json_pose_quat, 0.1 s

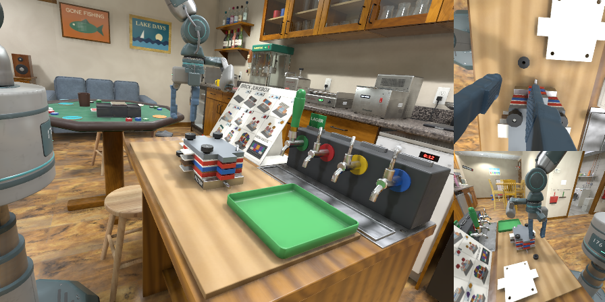R 545 -133 156, 1 0 -100, 96 -28 1, 41. Camera 228 -828 295, 53 79 -30, 84 -53 10
{"arm": {"position": [0.545, -0.133, 0.156], "rotation": [0.001, 0.801, 0.599, 0.004], "gripper": 0.041}}

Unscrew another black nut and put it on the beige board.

{"arm": {"position": [0.535, -0.176, 0.155], "rotation": [0.002, 0.917, 0.399, 0.002]}}
